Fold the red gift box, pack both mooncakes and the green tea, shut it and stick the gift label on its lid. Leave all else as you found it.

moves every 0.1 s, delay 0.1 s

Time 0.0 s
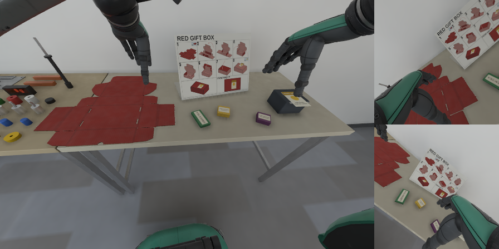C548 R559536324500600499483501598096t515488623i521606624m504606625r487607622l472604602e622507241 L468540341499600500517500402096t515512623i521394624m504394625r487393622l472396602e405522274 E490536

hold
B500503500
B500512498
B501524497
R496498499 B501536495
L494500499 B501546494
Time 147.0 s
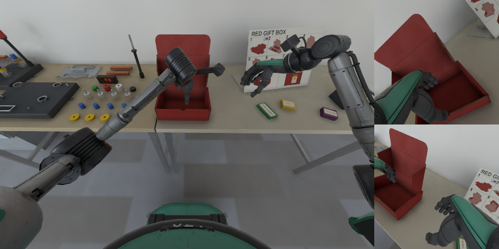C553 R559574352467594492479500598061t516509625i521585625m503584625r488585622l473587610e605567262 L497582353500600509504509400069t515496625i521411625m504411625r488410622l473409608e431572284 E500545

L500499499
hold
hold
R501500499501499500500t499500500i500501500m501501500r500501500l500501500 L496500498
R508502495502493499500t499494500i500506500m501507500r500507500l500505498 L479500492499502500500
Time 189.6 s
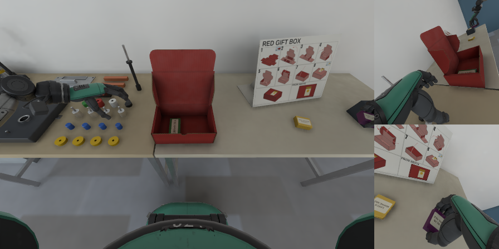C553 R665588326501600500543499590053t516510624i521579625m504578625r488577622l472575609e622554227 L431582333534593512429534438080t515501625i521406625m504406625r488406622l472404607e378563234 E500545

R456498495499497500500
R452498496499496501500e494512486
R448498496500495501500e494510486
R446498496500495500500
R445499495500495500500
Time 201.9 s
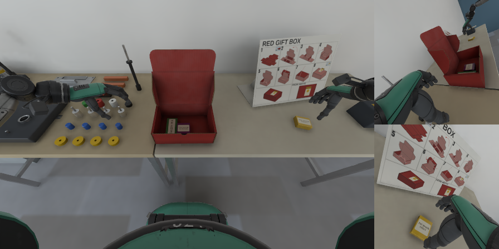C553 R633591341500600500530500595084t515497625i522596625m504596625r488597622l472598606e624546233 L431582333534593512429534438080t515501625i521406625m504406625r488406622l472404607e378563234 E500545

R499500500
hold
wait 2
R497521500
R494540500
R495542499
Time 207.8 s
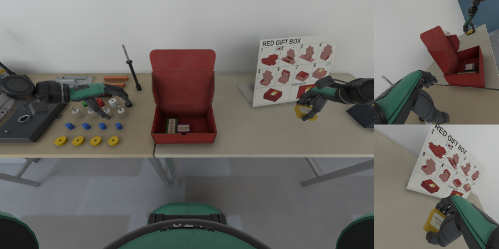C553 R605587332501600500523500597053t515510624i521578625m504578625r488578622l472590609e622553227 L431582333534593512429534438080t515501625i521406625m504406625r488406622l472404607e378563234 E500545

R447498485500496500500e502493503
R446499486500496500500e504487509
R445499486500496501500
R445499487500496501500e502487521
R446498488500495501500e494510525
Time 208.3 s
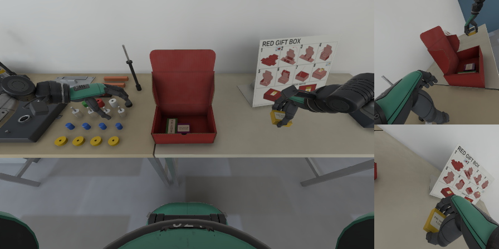C553 R576587324500600500516500599053t515510624i521578625m504578625r488578622l472590609e624547233 L431582333534593512429534438080t515501625i521406625m504406625r488406622l472404607e378563234 E500545

R446499489499495500500
R444500490499495500500
R443498492500495501500
R443498494500495501500
R444498496500496500500
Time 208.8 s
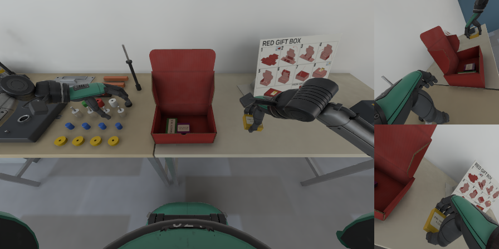C553 R548586318500600500508500600053t515510624i521578625m504578625r488578622l472590609e611567250 L431582333534593512429534438080t515501625i521406625m504406625r488406622l472404607e378563234 E500545

R444498498500496500500
R445498498500496500500
R446498499500496500500
R450499500500496500500
R455500505500496501500
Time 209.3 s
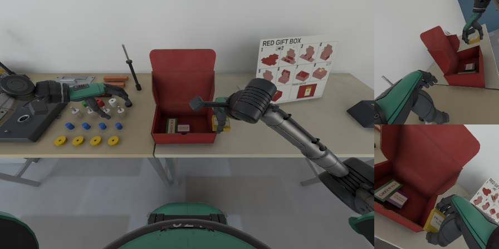C553 R519586317500600500501500600053t515510624i521578625m504578625r488578622l472590609e588577269 L431582333534593512429534438080t515501625i521406625m504406625r488406622l472404607e378563234 E500545

R462502520500496501500
R469504532500496500500
R482504525
R494502511
R500500501
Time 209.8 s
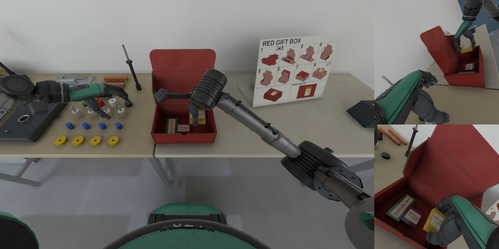C553 R504587327501600500496500600053t515510624i521578625m504578625r488578622l472590609e576576277 L431582333534593512429534438080t515501625i521406625m504406625r488406622l472404607e378563234 E500545

hold
hold
hold
R504516502
R507532503e514505486
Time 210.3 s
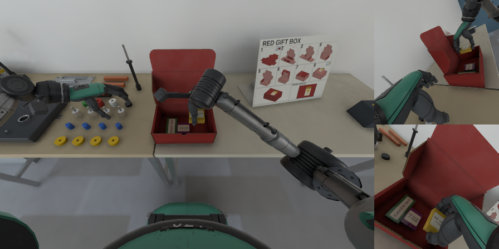C553 R504588327500600500496500600053t515510624i521578625m504578625r488578622l472590609e577577276 L431582333535593512429534438080t515501625i521406625m504406625r488406622l472404607e378563234 E500545

R509537503
R507532503
R504527503
R503522503
R502519502
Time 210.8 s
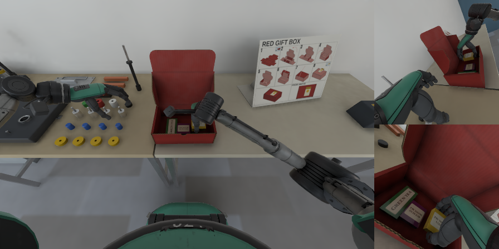C553 R507605329500600500496500600053t515510624i521578625m504578625r488578622l472590609e582581269 L431583333534593512429534438080t515501625i521406625m504406625r488406622l472404607e378563234 E500545

R501516501
R500512500
R501508500t499512499r500498499
R500504500
hold
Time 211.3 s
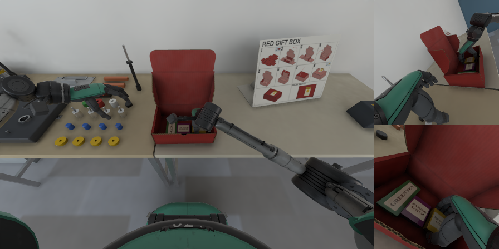C553 R508612330500600500496500600053t515510624i521578625m504578625r488578621l472590609e583582267 L431583333534593512429534438080t515501625i521406625m504406625r488406622l472404607e378563234 E500545

R500500500
hold
Rt499509500i500495500m501496500r500499500
Rt500503500i500498500m500499500
Rt500499500i500501500m500501500r500501500
Rt500499500i500502500m500502500l500501499
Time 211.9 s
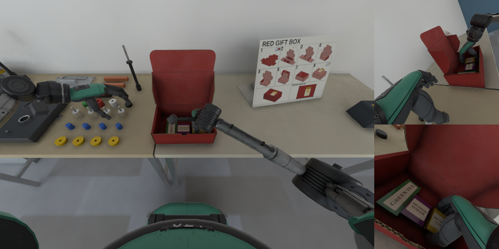C553 R508612330500600500496500600055t515508624i521579625m504579625r488578621l472590609e583582267 L431583333534593512429534438080t515501625i521406625m504406625r488406622l472404607e378563234 E500545

Rt500499500i500502500m500502500r500502500l500502499
Rt500498500i500503500m500503500r500503500l500504499
Rt500495500i500507500m500507500r500508500l499507497
Rt500494500i500509500m500509500r500511500l499508497
Rt500497500m500507500l500504498
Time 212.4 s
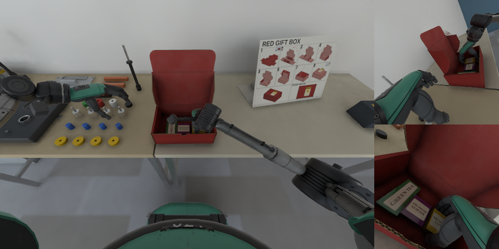C553 R508612330500600500496500600068t515504625i521587625m504586625r488587621l472596607e583582267 L431583333534593512429534438080t515501625i521406625m504406625r488406622l472404607e378563234 E500545

Rm500504500l501500500
Rt500501500l500498501
Rl500497502
Rl500496502
hold
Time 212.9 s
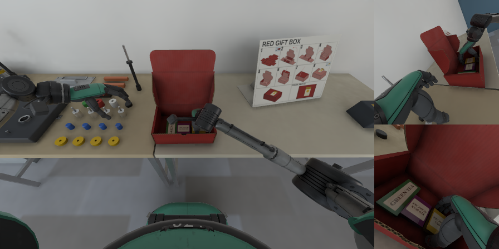C553 R508612330500600500496500600072t515503625i521590625m504590625r488591621l472594608e583582267 L431583333534593512429534438080t515501625i521406625m504406625r488406622l472404607e378563234 E500545

hold
R499488499 L499500507500505499500
R497476498l500501500 L499500514499510499500
R495466498 L499499518498513499500
R495463498e493491516 L499500517498512499500
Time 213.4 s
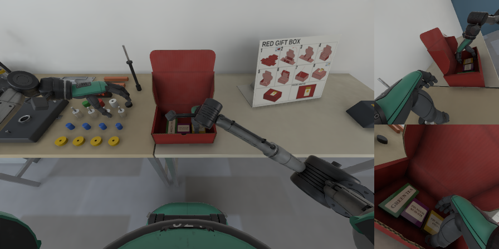C553 R507604329500600500496500600072t515503625i521590625m504590625r488591621l473592608e581581270 L431583337537593506423534446080t515501625i521406625m504406625r488406622l472404607e381564244 E500545

R495461493e493490516 L499499510499507499500
R495462486 L500499503
R495466477
R496470473501500500500
R497468481504500500500 L500500500
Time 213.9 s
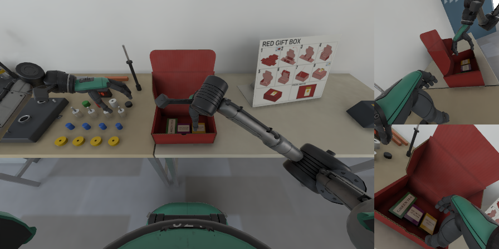C553 R504586321500600501496499600072t515503625i521590625m504590625r488591621l473592608e577577276 L431582340538593503420534451080t515501625i521406625m504406625r488406622l472404607e383565249 E500545

R497462493509501500500
R497458501513502500500
R498459503514502500500
R499473502510501500500
hold
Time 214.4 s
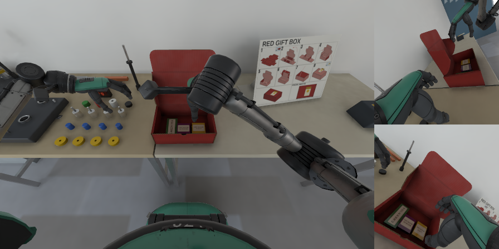C553 R503567321500598520498480598072t515503625i521590625m504590625r488591621l473592608e574572282 L431583340538593503420534451080t515501625i521406625m504406625r488406622l472404607e383565249 E500545

hold
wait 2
Ri500501500
Rt500495500i500507499m500503500
Rt499482497i500520494m500514497r500508499l499503499
Rt499471491i500529488m500525492r500519496l499510496
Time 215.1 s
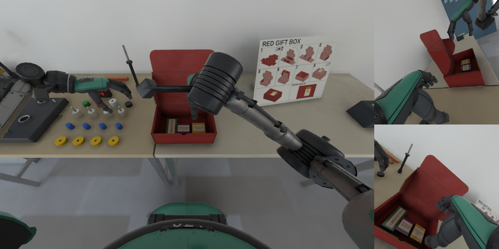C553 R503567321500598521498479598086t514497624i521599624m504595625r488593621l472593608e574572282 L431583340538593503420534451080t515501625i521406625m504406625r488406622l472404607e383565249 E500545

Rt500470485i500528486m500531486r500530489l498523486
Rt499479486i500520488r500529486l498527479
Rt500489490m500514492r500519489
Rt501495495m500507495r500510493
Rl499504495
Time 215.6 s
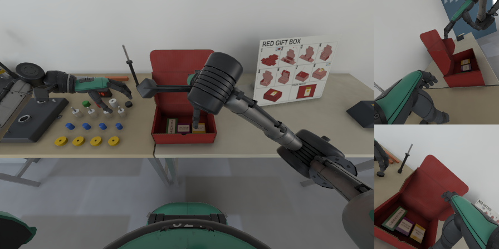C553 R503567321500598521498479598096t514464607i521629608m504629610r487629606l470622587e574572282 L431583340538593503420534451080t515501625i521406625m504406625r488406622l472404607e383565249 E500545

Rt501499499l499503496e504495502
R499499500e511484507
Re517473512
Re520467513
R500500500500499500500e519465511
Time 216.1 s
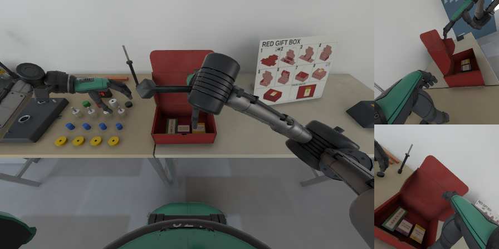C553 R503567321500598521498479598096t515463606i521629608m504630608r487631604l470624585e579562286 L431583340538593503420534451080t515501625i521406625m504406625r488406622l472404607e383565249 E500545

R500499500e517463509
Re515462508
Re513462506
R500499500e511461505
R500499500500500500500e509460503
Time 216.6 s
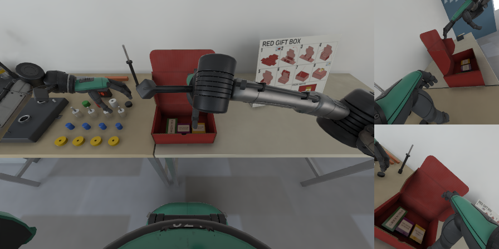C553 R503567321500598521498479598096t515463606i521629608m504630608r487631604l470624585e586546290 L431583340538593503420534451080t515501625i521406625m504406625r488406622l472404607e383565249 E500545

Re506469502
hold
R500500500500500500500i500500499
R500499500
hold
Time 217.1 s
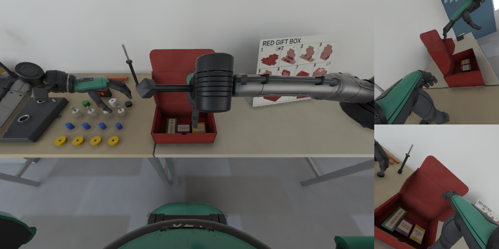C553 R503566321500598521498479598096t515463606i521629607m504630608r487631604l470624585e588534291 L431582340538593503420534451080t515501625i521406625m504406625r488406622l472404607e383565248 E500545

R500499500
R489488500501500500500 L508504509502501501500
R474472500502500500500 L519510523503502503500
R464461502502501500500e462470517 L526515530504502504500
R463460506502501500500e462451511 L526518530505502502500
R470463509e471456505 L524521525507502499500
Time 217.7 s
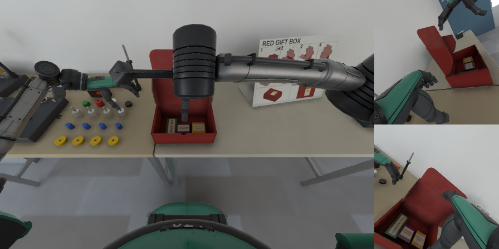C553 R492555322500597523499477597096t515463606i521629607m504630608r487631604l470624585e574522296 L438587349534594506417533454080t515501625i521406625m504406625r488406622l472404607e390569258 E500545

R478468511e479473502 L523523521508503496500
R488476523499500500500e488488501 L521525517510503493500
R495482537498500500500e496494500 L518525515511503491500
R499499539496500500500 L511519509508502493500
R500518532495500501500 L505508504
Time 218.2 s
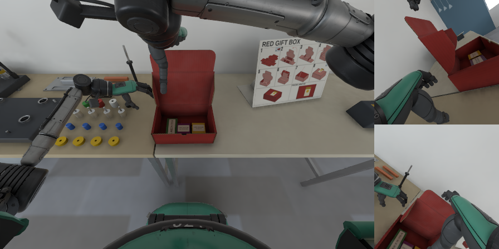C553 R484542335500598521499479598096t515463606i521629607m504630608r487631604l470624585e567515297 L449600359545588518419548466080t515501625i521406625m504406625r488406622l472404607e401577263 E500545

R501528511 L511502501501505499500
R501526487 L525504500500511500500
R501523467 L533505500500514500500
R502521457500500500500e503506500 L533504499500513500500
R501523455498500499500i500500501e500506501 L529504499500511500500
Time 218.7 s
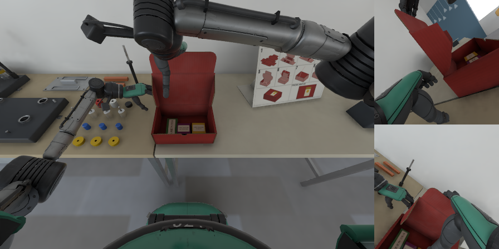C553 R484554331499598518499482598096t515463606i521630606m504630608r487631604l470625584e569521298 L460602360549587512416550479080t515501625i521406625m504406625r488406622l472404607e409576271 E500545

R500526458496500499500e497504501 L525503498500510500500
R500532463494499500500e499502501 L521503497500509500500
R501533468493499501500i500498501e498499500 L520503497500507500500
R501535471492500500500i500499500e498498501 L517502495500506500500
R500536475492500500500e495503501 L515499493500505500500
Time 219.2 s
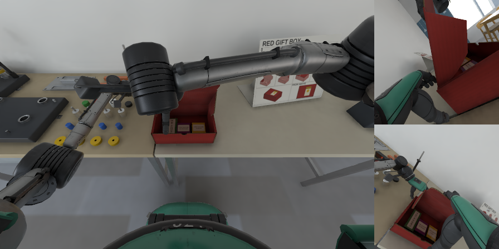C553 R484567310500599512499488599096t515463606i521629607m504630608r487631604l469625584e567520298 L472603358550587504414550493080t515501625i521406625m504406625r488406622l472404607e415575276 E500545

R500538485491500500500i500501500e499514501 L509500493
R500537496488500500500l499501498e505520501 L504500497
R500529510488500500500l500501499e506516499 L501500500
R500518520491500500500i500499501m500499501
R500507522497500500500
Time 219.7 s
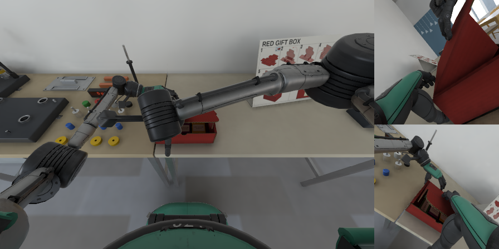C553 R484585307500600495499505600096t515463606i521631607m504631607r487631604l470624584e568528298 L475604356550587502413550496080t515501625i521406625m504406625r488406622l472404607e416575276 E500545

R500504516502500500500i500499501
R500506514508500500500i500498501m501499502
R501511514513501500500i500499500 Lt502500500
R501511517516501501500m500499500 Lt503500500
R501508521515501501500m500500499 Lt504499500
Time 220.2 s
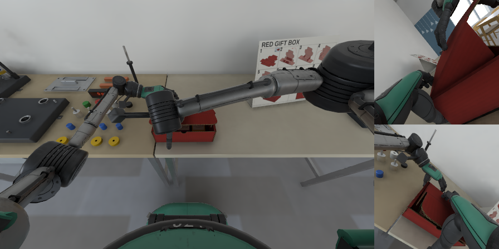C553 R484589314500600508498492600096t516463606i521629607m504630609r487631604l469625583e567529299 L475604358550587503414550494081t512501624i516405625m503406625r488406622l472404607e416575277 E500545

R501505525515501500500t499501500i500501500 Lt505499500i506501501
R500504525514501500500e495497502 Lt505500500
R500501526514501500500 Lt506500500i506502500
R500500527513500500500
R500500526511500501500i500498500l501498503 Li507502500
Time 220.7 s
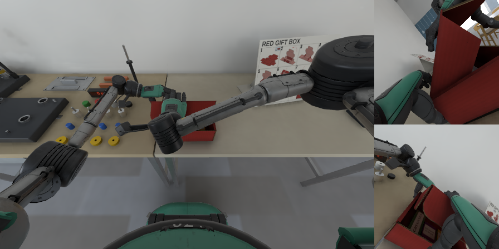C553 R484587326500593538499462593096t515463605i521631607m504631608r487631604l469627581e564527300 L475603358550586503414550494080t513501624i517406625m503406625r488406622l472404607e416575277 E500545

R500502522507500501500i500498501l501497504 Lt506500501i508501501
R501503519503500501500 Lt507500501
R501503516500500501500t500502501l501496505 Li509501501
R501505513t500502502i500498502 Li509502501
Rl501496505 Li509502501
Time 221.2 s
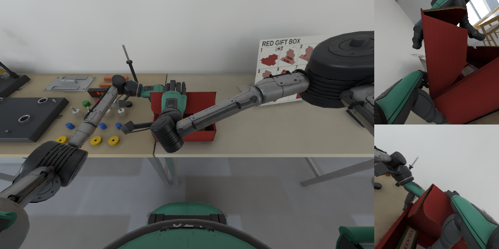C553 R484584334500586551498449586096t515463605i521631606m504631608r487631604l469626582e563526300 L475603358550587503414550494081t515502624i519405625m504406625r488406622l472404607e416575277 E500545

Ri500497502 Li509502500
Ri501496503 Lt505498500i509502500
R501510506l501497505
Lt504498500
Ri500497503l501496505 Li508501500
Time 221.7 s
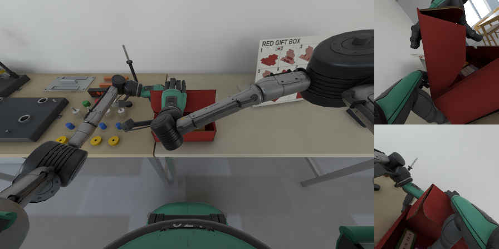C553 R484583334500586552498448586096t515464606i521629607m504631608r487631604l469626581e563526300 L475603358550587503414550494080t517501624i521407625m504406625r488406622l472404607e416575277 E500545

Lt503499500
Ri500499501m500499501r500499501l501497505 Li508500500
R501506497493501502500t499500500i500500499m500493506r500493506l500499502e503499499 Lt503499500
R501498484491501502500i500501499m500488510r500488510l500499501e505496499 Li507500501
R501489478490500502500m500488509r500488510e506494498 Lt502500501
R501481476491500501500m500488509r500487509e508492499 Li504501500
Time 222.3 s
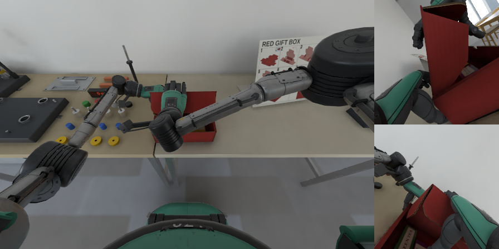C553 R484583329500589546498454589096t515464606i521630607m504622616r487622612l469625583e564525299 L475604357550586502414550494079t518500624i527405626m504406625r488406622l472404607e416576276 E500545

R500474480492500501500m500488508r500487508e505489498 Lt499501500i502502500
R500473487494500500500m500488506r500486505 Lt497500499i500501500
R500470493495500500500m500487503r500487502 Li498501500
R500469495495500500500m500488501r500489501 Li497501500
R500467497496500500500m500488500r500488500e504485497 Lt499501500i497501500
